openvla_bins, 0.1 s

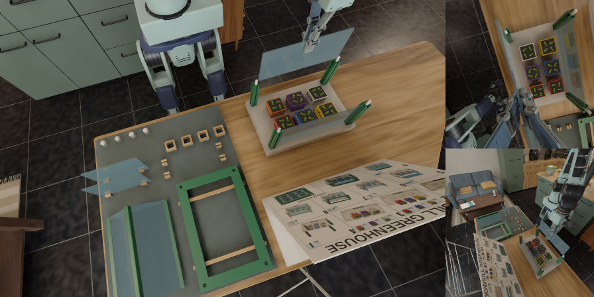R 227 -278 560, 4 37 93, 30 88 -37, 2. Base. Camera 673, -4 -37 -93

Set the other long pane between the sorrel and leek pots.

128 130 132 128 128 128 0 128 128 128
